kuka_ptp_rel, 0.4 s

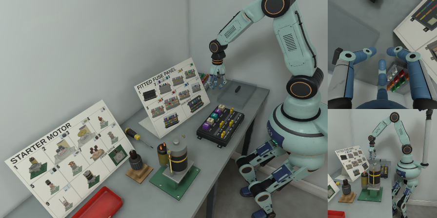R joints 49 14 118 12 43 -15, 254 -309 102, 0 1 -100, 73 -68 -1, 25, tips 0 -23 147, 17 9 147, -17 10 146. Torso joints 207. Base. Camera 651 717 774, -5 -80 -60, -99 14 -10

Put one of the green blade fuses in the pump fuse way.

PTP_REL {A1 6.92, A2 12.40, A3 -19.81, A4 -0.47, A5 8.24, A6 -7.53}
GRIP(24.9)
